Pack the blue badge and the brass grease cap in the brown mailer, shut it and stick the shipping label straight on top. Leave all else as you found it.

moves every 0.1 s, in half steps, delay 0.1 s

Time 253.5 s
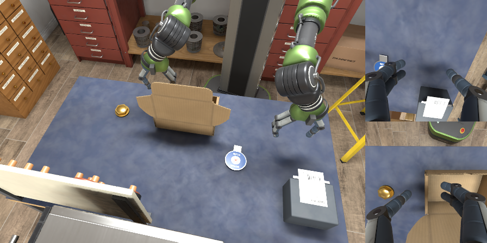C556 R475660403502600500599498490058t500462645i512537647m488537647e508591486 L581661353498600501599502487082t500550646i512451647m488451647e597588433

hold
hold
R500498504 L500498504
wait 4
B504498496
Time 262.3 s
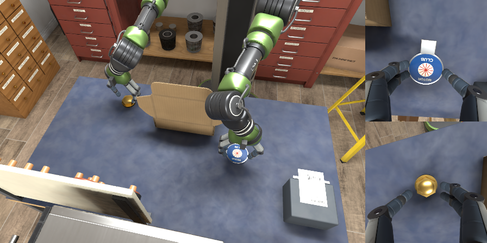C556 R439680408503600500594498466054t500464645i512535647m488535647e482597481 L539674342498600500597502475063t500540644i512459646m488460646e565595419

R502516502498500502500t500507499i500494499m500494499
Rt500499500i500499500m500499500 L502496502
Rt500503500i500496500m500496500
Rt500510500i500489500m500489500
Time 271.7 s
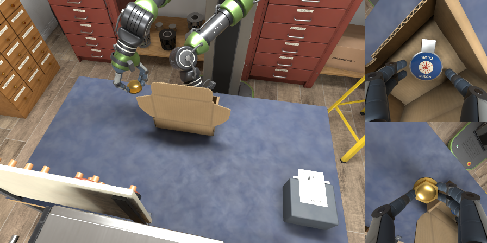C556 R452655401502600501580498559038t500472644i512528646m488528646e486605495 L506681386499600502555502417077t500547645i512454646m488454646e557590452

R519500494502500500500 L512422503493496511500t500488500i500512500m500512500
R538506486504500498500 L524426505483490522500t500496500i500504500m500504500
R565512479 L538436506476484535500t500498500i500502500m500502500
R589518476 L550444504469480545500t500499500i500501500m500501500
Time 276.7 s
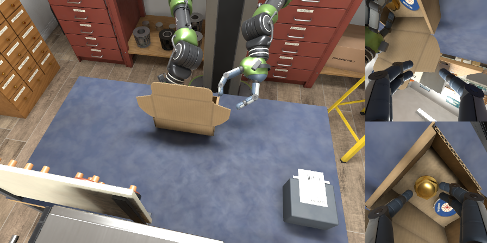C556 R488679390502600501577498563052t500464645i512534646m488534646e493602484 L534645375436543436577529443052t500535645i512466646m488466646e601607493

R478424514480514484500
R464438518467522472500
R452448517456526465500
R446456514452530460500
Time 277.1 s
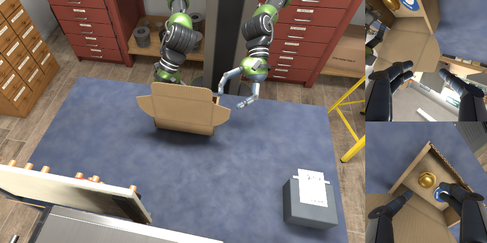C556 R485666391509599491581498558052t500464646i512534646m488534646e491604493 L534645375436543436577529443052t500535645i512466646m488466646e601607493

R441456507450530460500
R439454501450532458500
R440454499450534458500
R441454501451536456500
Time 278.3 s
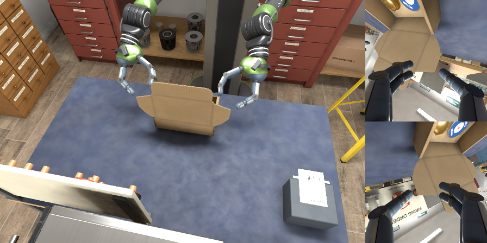C556 R462646390534545418593472523052t500464646i512534646m488534646e492607519 L533645375436544436577529443052t500535645i512466646m488466646e601607493

R500498502
hold
hold
R493500471498494500500 L497500471500506502500
R490500443496488500500 L488500444498510504500
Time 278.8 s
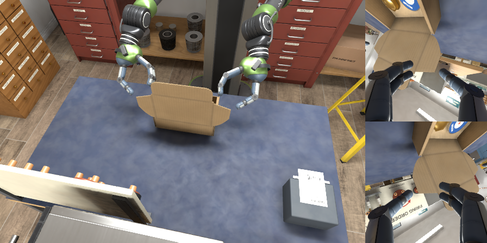C556 R461645390534543416593471523052t500464646i512534646m488534646e492607520 L533645375436544436577529443052t500535645i512466646m488466646e601607493

R514500431494484499500 L462500441495514506500
R543500442496486500500 L440500465496514504500
R556500472506502503500 L440498495502498496500
R551496498515522506500 L458494517511478489500
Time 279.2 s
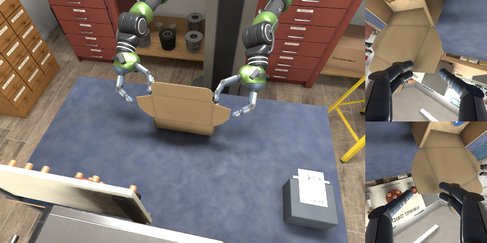C556 R463646380540541418591471530052t500464646i512534646m488534646e489607511 L528646367431541440572529437052t500535645i512466646m488466646e597607486

R536494516522540504500 L475492527518460486500
R526492521524554503500 L485492528523448489500
R526492517521560492500t500503500 L479492528524442501500
R531490512512560479500t500501499 L473492525522442515500t500498500i500501500m500501500
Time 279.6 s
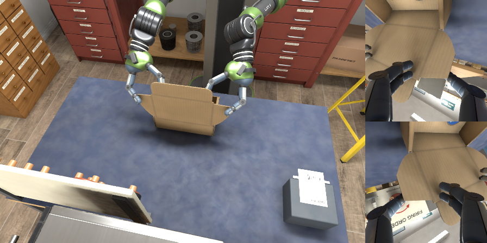C556 R470646381525551418595471511056t500461646i512534646m488534646e490607513 L523645370445550433584529453056t500539645i512466646m488466646e593607482

R529490507502548464500i500499500 L473492521516452532500
R521488506491536453500t500502500 L482490516513464548500
R513488508488524444500 L493490511512476556500
R505490507489514440500 L499488508511486560500
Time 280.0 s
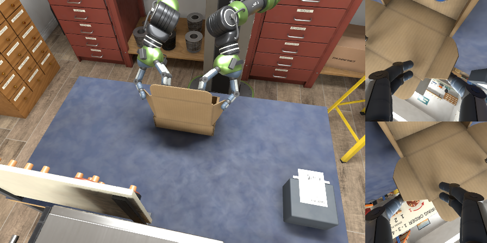C556 R473644382509551415588456483057t500459645i512534646m488534646e491607513 L519644373458551425587545482055t500539645i512467646m488466646e589606479

R499490506489506440500 L506490505514494558500i500499500m500499500
R493492505491502441500 L510492501513498560500i500498500m500498500
R491490505491500439500i500501500 L510490499513500560500t500499500i500497500m500497500
R491490505491500439500i500503500m500502500 L510490501513502560500i500496500m500497500
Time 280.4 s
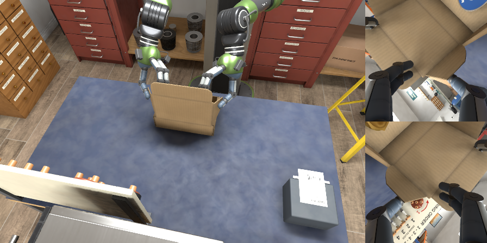C556 R474643383519541411567428481056t500460646i512533646m488534646e490607514 L520643373447541426568572491056t500539645i512466646m488466646e593607482

R491490505489500438500t500501500i500504500m500503500 L510490501513502560500
R492492503491500441500t500500499i500505500m500505500 L512490501515500560500t500500501i500497500m500497500
R488492503493500439500t500501500i500503500 L514492498517498558500t500500501
R486494502495500439500t500499500i500503500m500503500 L517496496519498559500t500501500i500498500m500497500
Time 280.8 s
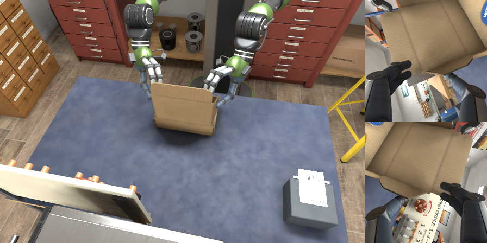C556 R472641383531527409538409486060t500459645i512537646m488536646e490607513 L521641373435527429540592498060t500540646i512463646m488463646e597607486

R483496504493500435500t500501500 L519496496519500563500t500499499i500498500
R483498504492500433500 L519496496517500566500
R488496499506504444500 L515496494527496549500
R493496493529506461500 L507496489541494525500
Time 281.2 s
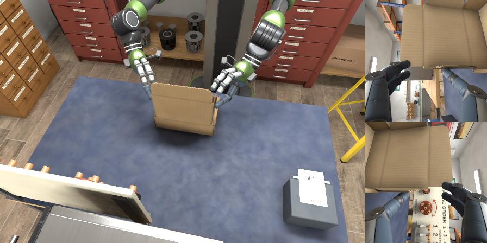C556 R469640384538511408503401489064t500457645i512539646m488539646e488607510 L524640373429511430507599509065t500542645i512461646m488461646e598607488

R496496485547506473500t500503500 L502494484556496506500t500498500
R496498481559504479500 L496496481563496499500t500498500
R501500478565508491500t500502501 L492498481562492483500
R506500479568510508500t500502501 L486500482558490466500
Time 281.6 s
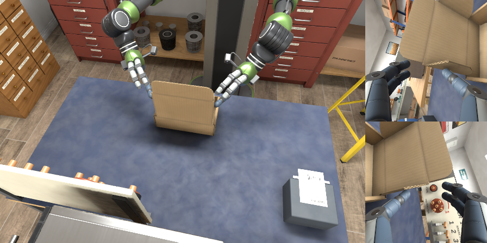C556 R468640382538522410483406470063t500459645i512539646m488539646e484606503 L525640370430522432496593535064t500541645i512460646m488460646e596607482

R514500483556496522500 L483498490541506458500
R519498490535476526500 L480498498523524460500
R522500504507464525500 L485498512497536473500
R524502523484460520500t500499500 L491502529477538487500t500499501
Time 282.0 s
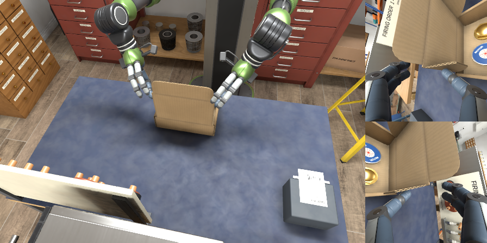C556 R469641379535552422490419441062t500460646i512539646m488539646e481603492 L522641368436552443513581558063t500541645i512460646m488460646e590605469

R523508543462468514500 L499508548460532501500
R521510559447478510500t500498499i500501500m500502500 L505510563446522512500t500500501i500499500m500499500
R523518567438488513500 L508518571436512513500
R522526569435492519500t500498499i500503500m500503500 L508526573433506506500t500502500i500498500m500498500
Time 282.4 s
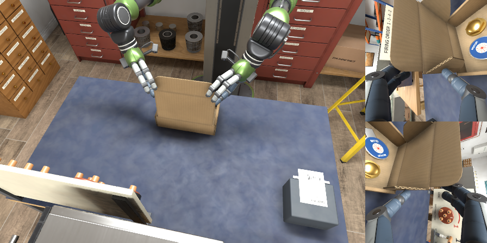C556 R472642383545544422509411455063t500459646i512540646m488539646e483605498 L521642373428544446525589539064t500541646i512460646m488460646e592606476

R520534569449486526500t500498500i500502500 L510532572442514495500i500498500
R516538570466476532500t500497500i500503500 L512536570456524483500t500503499i500497500m500497500
R512540570482470536500t500497501m500501501 L516538568469532474500t500502500i500498501
R510542572492468537500 L518540569478534467500
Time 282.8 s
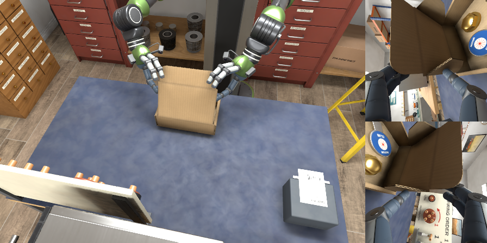C556 R475646395548525416523404485068t500457645i512542646m488542646e491607515 L523646385423525441527596506068t500543646i512457646m488458646e600607493

R506544571502476536500 L520544569486526464500t500501500
R506546569508484535500t500501500 L520548569492516465500i500502500
R505552563512492534500 L521552563496508465500t500499500i500500499m500501500
R502558557512494534500 L522558555498506466500
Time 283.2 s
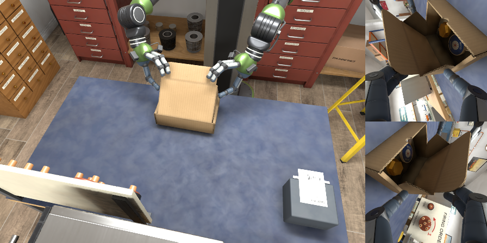C556 R476653406554534423544411491071t500455646i512544646m488543647e494607523 L526653396420534451544589491072t500545646i512455647m488457646e604606500

R501568548511494531500i500498501 L519568544498506468500
R499576542511494527500 L518576538499506470500i500503500m500499500
R502572534509496523500 L511572529499504476500i500505501
R503558525506498517500i500495500 L507558523500504480500
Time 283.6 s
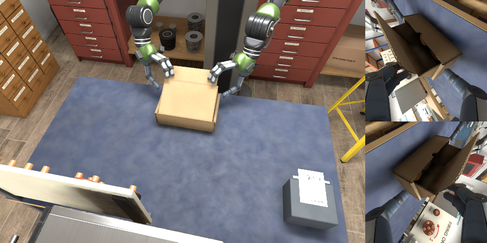C556 R476664414549548428560421488071t500456646i512546647m488543647e497606528 L529664404426548453559580488071t500544646i512454646m488457646e608605502

R501524512503498508500 L505524509499502492500i500505500
R494488499498500498500i500495500 L506488497500500502500i500504500
R481456488495502487500 L512456481500496514500
R470436482492504481500i500498500 L521436472501496522500i500501500
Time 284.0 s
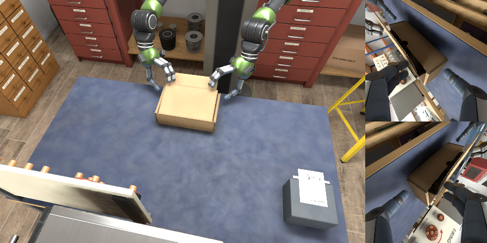C556 R476671417547553430565425487070t500456646i512543647m488543647e497606529 L530671406429553454565575487069t500544646i512458647m488457646e608605501

R456434479491504477500i500499499 L532434463501496526500i500499500
R446442476493502477500i500500499 L541438462503496527500t500497500i500503500m500504500
R448458460498486482500i500501500 L533438490511492525500t500489500i500512500m500512500
R454474442506466487500i500502500 L519432524524486523500t500488500m500512500
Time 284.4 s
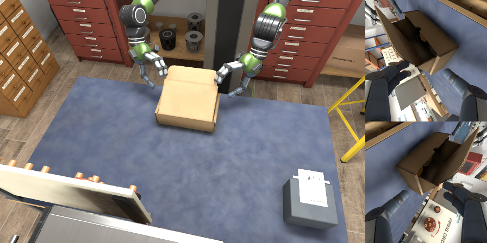C556 R470660413551544426555417489069t500456646i512541646m488543647e496606525 L535660401424544453554583490068t500543646i512459647m488457646e606605504

R457474419505448493500 L490428553530480524500t500488500i500512500m500512500
R459470399500440496500 L460426566528474523500t500488500i500513500m500512500
R479470383496440500500 L432432563517468524500t500487500i500512500m500512500
R505478372498446502500 L413438555505464523500t500494500i500506500m500510500
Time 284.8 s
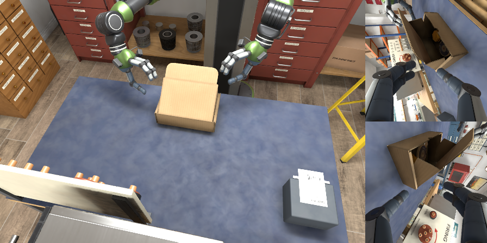C556 R463656402570541442551414500070t500456646i512543647m488543647e482606504 L535649406423540450543590507039t500529646i512473647m488472646e609604509

R540496376505460513500 L401444537495460526500t500494500i500504500m500505500
R567514387513472524500 L395448524485460528500t500498499i500502499m500501500
R587538409519476526500 L390450510478460530500t500498499i500502499
R593556430518476520500 L387450501474460531500t500499500i500501500m500502500
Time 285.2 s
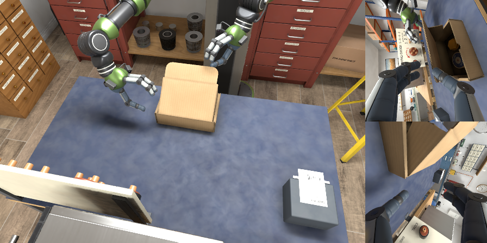C556 R467655381581546463553416512070t500456646i512543647m488543647e471597479 L519639412431531434528595515023t500520646i512481647m488480646e617603504

R583560457515476510500 L388454493474462531500m500502500
R567552481512478501500 L392458490474464531500
R541532497508484499500 L408464492479472528500
L430472494483478522500
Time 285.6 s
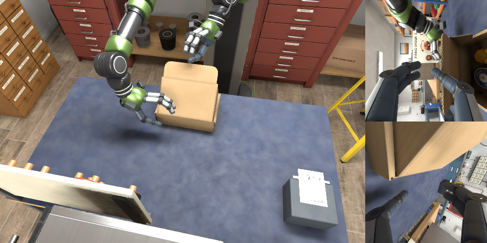C556 R481665372581555479558419512070t500456646i512543647m488543647e472588462 L501631411445509417509599504021t500519646i512482647m488482646e609606492

L460480497
R504498504 L482488500
hold
R504498502
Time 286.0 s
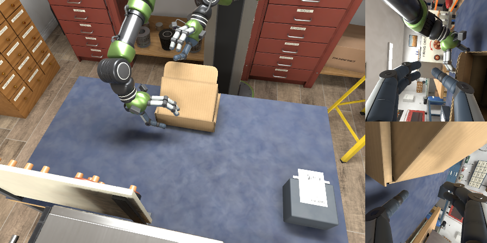C556 R483667372582555483557419513070t500456646i512543647m488543647e472586459 L492627410453498412500600498020t500519646i512482647m488482646e600607488

hold
hold
L502500502
hold
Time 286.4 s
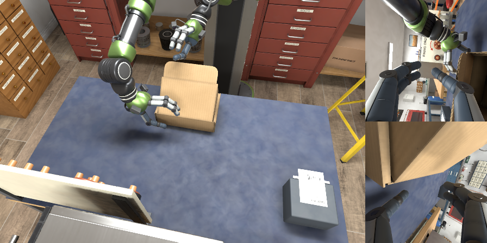C556 R483667372582555483557419513070t500456646i512543647m488543647e472586459 L492627409453498412499600498020t500519646i512482647m488482646e600607488

L504500502
L504500502
hold
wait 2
R503498510
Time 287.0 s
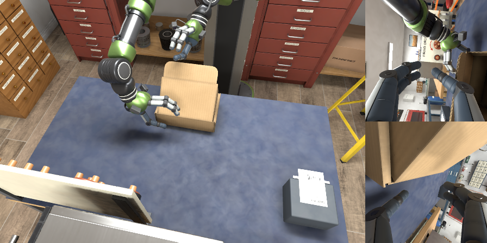C556 R483667372582555483557419513070t500456646i512543647m488543647e472586459 L492628410453498412499600498020t500519646i512482647m488482646e600607488

R506498519 L502502502
R509498527500502500500 L507514507502502500500
R511496529 L513528514
R511496529 L512542515488502503500
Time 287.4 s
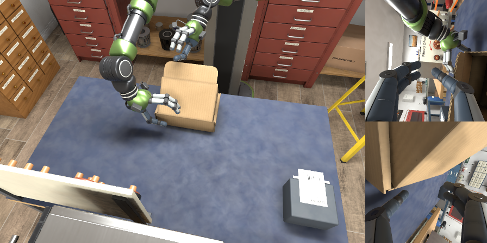C556 R484667375582555483557419513070t500456646i512543647m488543647e473588462 L492629410452498412499600498020t500519646i512482647m488482646e600607488

R509496527 L508550517471500507500
R506498521 L504556515469500507500
L501558512477502503500
L500558502488502503500t500507502
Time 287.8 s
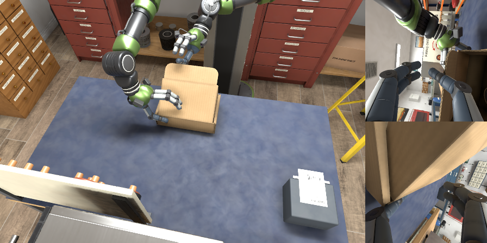C556 R485666378582555482557419514072t500454646i512543647m488543647e475593468 L494636413453486413497599485012t500511643i512482647m488482646e601607488

R501502508504502498500t500503500 L497560492492500501500t500513504
Rt500505500 L494560481494500501500t500518506
Rt500507500 L491558473t500526507i500498500m500498500
Rt500510500 L490546467500500502500t500530508m500497500
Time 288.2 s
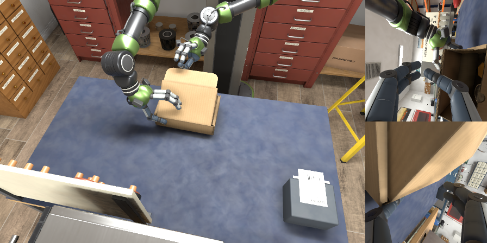C556 R485666378582555482557419515073t500452645i512543647m488543647e475592468 L494647412452482414496598482015t500514644i512481647m488482646e598607487

Rt500508500 L489528473508500499500t500523504i500498500
Rt500506500 L494508479525498495500t500516501i500496500m500496500
Rt500506500 L496494483543498491500t500517501i500495500m500495500
L496484483553500490500t500516500i500495500
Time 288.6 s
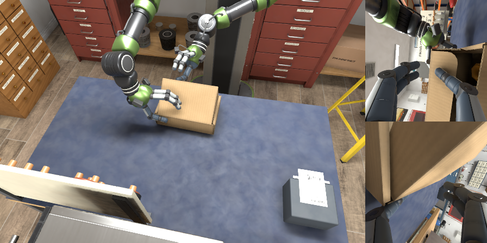C556 R485666378582555482557419513070t500455645i512543647m488543647e475593469 L492650409453490413498599489032t500528646i512478647m488478647e595607486

L496484485558502488500m500497500
L496488485558502488500t500509500m500498500
Rt500506500 L494494485558502488500t500501500i500501500m500501500
L494502483560502489500t500490500
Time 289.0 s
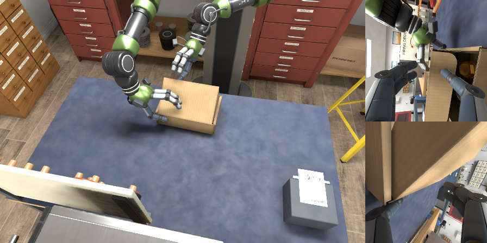C556 R485666379582555482557419513069t500456645i512543647m488543647e475593469 L492649406453521414505598522047t500539646i512474647m488474647e596607486

L494510483562502489500t500488500i500503500m500503500
L494518485559502491500t500488500
L495526489555502490500t500498499i500504499m500504499
Rt500504500 L497538494551502490500t500496498i500507498m500507498
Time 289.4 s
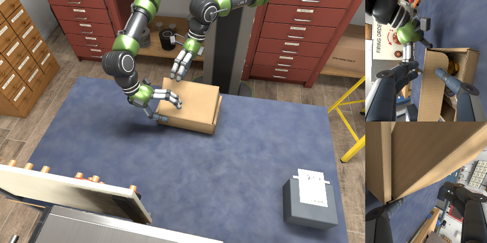C556 R485666379582555482557419512068t500457645i512543647m488543647e475593469 L491652404455552427511584553032t500526646i512477647m488477647e589607482

L498544498545500491500t500492497i500510497m500510497
L500542502535500494500t500489497i500512497m500511497
Rt500503500 L502538504525500495500t500493499i500507499m500508499
L504538504521500496500t500496499i500502500m500504500
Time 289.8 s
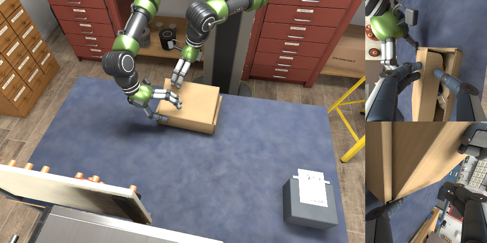C556 R485666379582555482557419512068t500457646i512543647m488543647e475593469 L491659404458570442515568572021t500524644i512486644m488484644e582605476

Rt500503500 L502538502519500496500t500497500i500499501m500501501
Rt500503500 L502526502521500496500t500498499i500499500m500501500
L502510504523500495500t500499499i500499500m500500499
Rt500502500 L502500504525500495500t500499499i500498500m500500499
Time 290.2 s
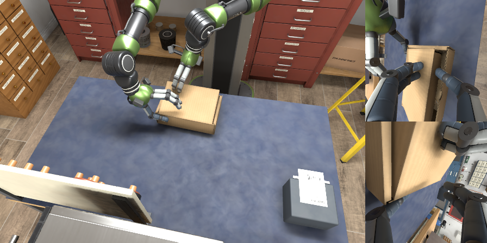C556 R485666379582555482557419512069t500457646i512543647m488543647e475593469 L491665405460577450517560578026t500527645i512486645m488481645e579604473

L501496506527500495500
L501496506529500495500t500498499i500498500m500501499
L501496506529500495500t500502500i500493500m500496500
L503500508518500498500t500506500i500487501m500492500
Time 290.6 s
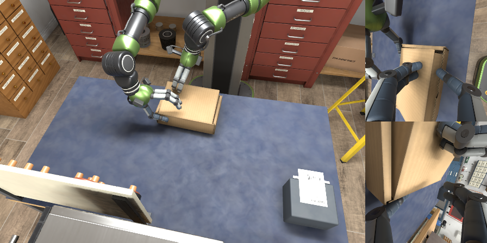C556 R485666379582555482557419512068t500457646i512543647m488543647e475593469 L491664406463585462518547586030t500528644i512484645m488477645e576603469

Rt500501500 L505502513506502501500t500506501m500492501
L504502515498502502500t500505501i500489501m500489501
L504502515t500503501i500491501m500490501
L505508513496500502500i500493501m500495501
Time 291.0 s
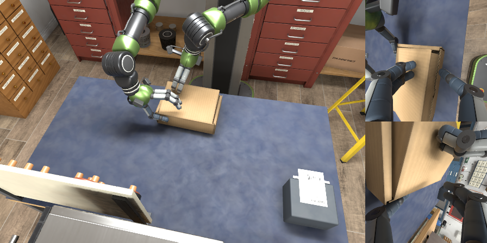C556 R485666379582555482557419512068t500457646i512543647m488543647e475593469 L492665408463586466519543588049t500535645i512470646m488467646e575602468

L503518510492500501500t500503500i500494500m500497500
Rt500499500 L503540508488500503500i500496500
L503558508484500502500
L505552509488500503500m500502500
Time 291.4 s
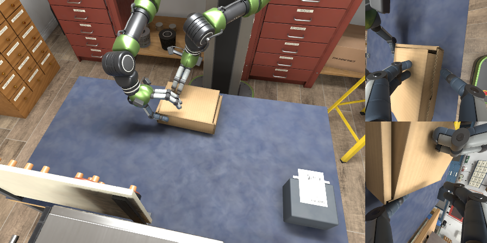C556 R485666379582555482557419512068t500457646i512543647m488543647e475593469 L492669409462584461518548586058t500538645i512464646m488461646e576603470

L504532504m500502501
Lm500503501
hold
Rt500499500 Lm500503500
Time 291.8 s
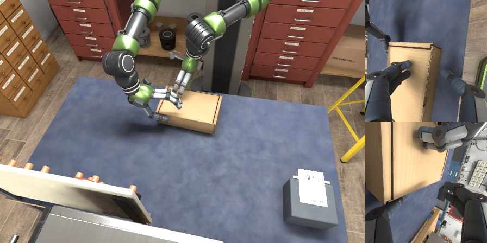C556 R485666379582555482557419512069t500457646i512543647m488543647e475593469 L492674410461582457518552583058t500538645i512463646m488461647e578604471

Lm500503500
Lm500504500
hold
R502500500
Lm500504500
hold
Lm500505500
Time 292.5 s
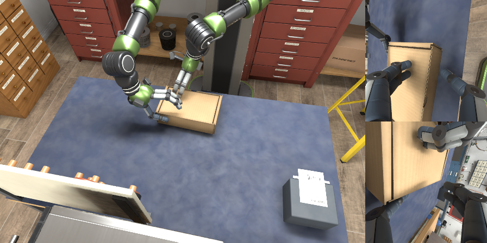C556 R485667379582555482557419512070t500456646i512543647m488543647e475593469 L492674410461582457518552583058t500538645i512463646m488462647e578604471

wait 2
R500476496 L503482506m500505500
R497456490504504498500t500504500i500496500m500496500 L505462509t500496500i500504500m500507500
R493444489517520492500t500512500i500488500m500488500 L515444510498498500500t500488500i500512500m500512500
R489442493534540484500t500512500i500488500 L528436503494498501500t500488500m500511500
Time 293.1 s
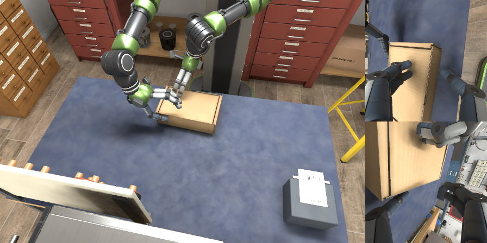C556 R485664378582554482557418511068t500456646i512542647m488542647e475593469 L492672410461582458518552584055t500537645i512464646m488466647e578604472

R484448500547556475500t500512500i500488500m500488500 L557440490486494502500t500493500i500510500m500505500
R483458504552568468500t500512500i500488500m500487500 L585450476477492503500t500495500i500505500m500504500
R487470509552572464500t500512500i500488500m500487500 L603460459471488505500i500501500
R490482513551574462500t500512500i500488500m500487500 L609468448467488506500t500493498i500503499m500506498
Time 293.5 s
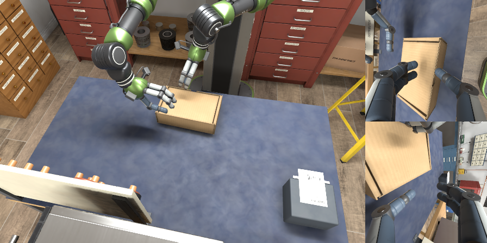C556 R482655377582550471545413478039t500471646i512528647m488528647e474593469 L500662409462579452515557581034t500526645i512476646m488475647e586606477

R494492513547574461500t500503499i500498499m500497499 L610478436463486508500t500498500i500502500m500502500
R498500516547574459500t500507498i500494499m500494498 L607486428459486507500t500501500i500501500m500499500
R500506516547576461500t500501500i500499500m500498500 L604494421459486507500m500498501
R502510516549576461500t500506499i500495499m500495499 L600500417459486503500
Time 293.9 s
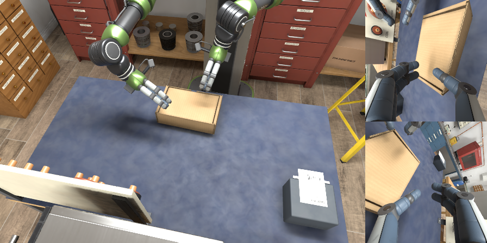C556 R481653378575543449508419442020t500481645i512519646m488518646e473595474 L518658398463566434507572569027t500523645i512478646m488478646e597607486

R502514516552574464500t500509497i500493498m500493498 L598504415464486502500
R504516515556572464500t500501500i500499500m500499500 L598510415466486498500
R505514513562568467500t500503499i500497499m500497499 L598512415470486497500
R505512511564566467500t500495502i500502501m500503501 L596514414472486497500
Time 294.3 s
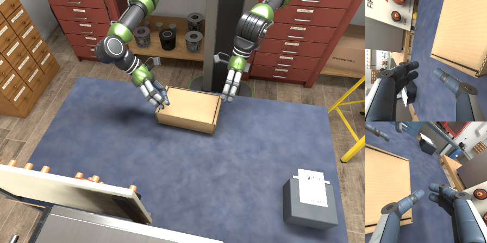C556 R481655380558547433463442427007t500488643i512513645m488512645e476599481 L534658384467549420501585552030t500524645i512478646m488477647e600607491

R505506511568564468500i500501501m500503501 L597512412472484497500
R507502511568564468500 L595512410472484497500
R507498513570562466500 L597514410472484497500
R507494513571560464500 L595514412470486499500
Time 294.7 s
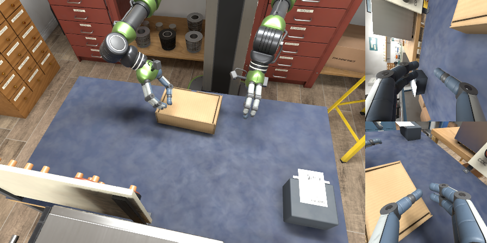C556 R481657381543563435428480433013t500484645i512515646m488514646e477600484 L550660369475536410499593538030t500524645i512478646m488477647e599607490

R505490513571558462500 L597518412468486498500
R503488512573556462500 L597522412468486498500
R501486512573554462500 L597528412468486498500
R501486512575552464500 L594532414470486497500
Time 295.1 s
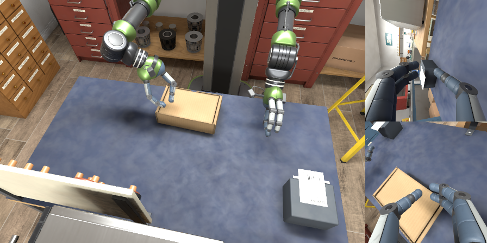C556 R482656383538578450410520461014t500484645i512515646m488515646e477600483 L566662354482520404498598521030t500524645i512478646m488477647e596607484

R499482510572548468500 L594534420474484497500
R501482510570544472500 L589534426478484496500
R501482508561536477500 L576528438484486496500
R501484506546528481500 L560520454488490497500
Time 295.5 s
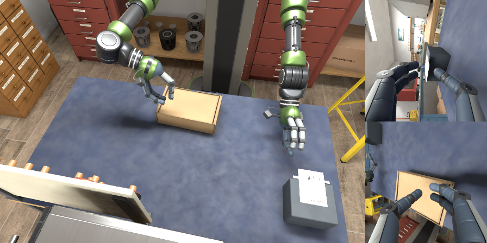C556 R482654385543586474411545502014t500484645i512515646m488515646e475598479 L582668340490505401498600505030t500524645i512478646m488477647e596605470

R501488506529516489500 L537510474
L519504490
hold
hold
